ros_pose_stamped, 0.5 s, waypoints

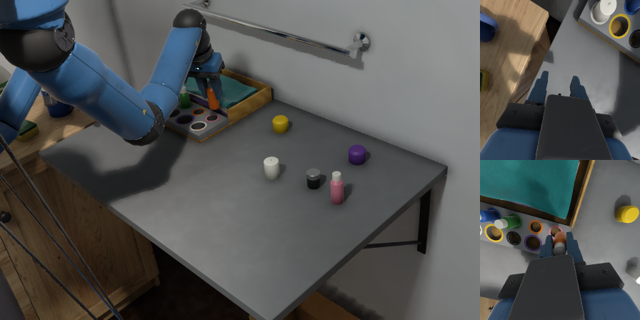R 620 6 109, 24 8 -97, 35 -94 0, 26. L 410 290 92, 36 8 -93, 22 -98 0, 46. Base. Camera -323 -1035 846, 57 59 -57, 65 -75 -12
right_pose: {position: {x: 0.6199, y: 0.0058, z: 0.1087}, orientation: {x: -0.976, y: -0.174, z: -0.128, w: 0.020}}
right_gripper: {position: 0.0264}
left_pose: {position: {x: 0.4101, y: 0.2896, z: 0.0922}, orientation: {x: -0.976, y: -0.109, z: -0.188, w: 0.022}}
left_gripper: {position: 0.0456}
base: {forward: 0.0000, left: 0.0000, turn_left: 0.000}

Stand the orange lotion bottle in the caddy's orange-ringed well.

right_pose: {position: {x: 0.6233, y: 0.0770, z: 0.0915}, orientation: {x: -0.961, y: -0.243, z: -0.125, w: 0.031}}
right_gripper: {position: 0.0205}
left_pose: {position: {x: 0.4100, y: 0.2895, z: 0.0922}, orientation: {x: -0.976, y: -0.109, z: -0.188, w: 0.021}}
base: {forward: 0.0001, left: 0.0002, turn_left: 0.000}
